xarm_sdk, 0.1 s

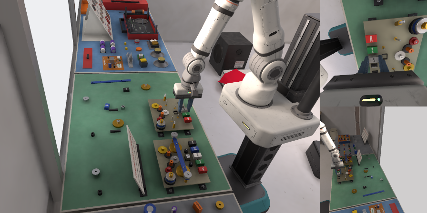R 377 -51 47, -1 0 -100, 98 -18 0, 27. Base. Camera 852 659 730, -35 -69 -63, -92 37 10
arm.set_servo_cartesian([377.1, -51.4, 47.2, -179.7, 0.1, 79.4])
arm.set_gripper_position(211)
base.move(0.0, 0.0, 0.0)

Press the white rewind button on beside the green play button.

arm.set_servo_cartesian([377.8, -52.1, 43.1, -179.7, 0.0, 79.4])
arm.set_gripper_position(10)
